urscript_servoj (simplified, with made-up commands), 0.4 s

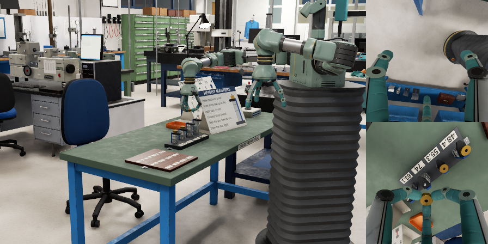R joints 88 23 -98 62 -117 98 -151, 628 -188 153, 0 0 -100, 94 -35 0, 21, tips 0 -20 132, 15 9 132, -15 8 132. L joints 113 71 -101 106 -122 122 -97, 424 420 303, 0 0 -100, 0 -100 0, 142, tips 0 82 147, 71 -41 147, -71 -41 147. Torso joints 431. Base. Camera 947 2000 582, -13 -97 -22, -99 13 1
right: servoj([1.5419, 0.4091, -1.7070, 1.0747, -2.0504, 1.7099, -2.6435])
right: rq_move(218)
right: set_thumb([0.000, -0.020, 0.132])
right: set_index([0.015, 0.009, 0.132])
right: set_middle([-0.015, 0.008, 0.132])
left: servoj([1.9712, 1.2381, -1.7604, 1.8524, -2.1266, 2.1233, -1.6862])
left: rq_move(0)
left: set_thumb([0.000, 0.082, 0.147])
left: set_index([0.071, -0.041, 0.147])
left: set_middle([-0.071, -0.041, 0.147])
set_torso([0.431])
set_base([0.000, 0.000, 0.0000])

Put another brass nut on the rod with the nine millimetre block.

right: servoj([1.4768, 0.4077, -1.7194, 1.0581, -2.0398, 1.6251, -2.7902])
right: rq_move(245)
right: set_thumb([0.000, -0.018, 0.131])
right: set_index([0.013, 0.007, 0.131])
right: set_middle([-0.013, 0.006, 0.131])
set_base([0.000, 0.000, -0.0003])
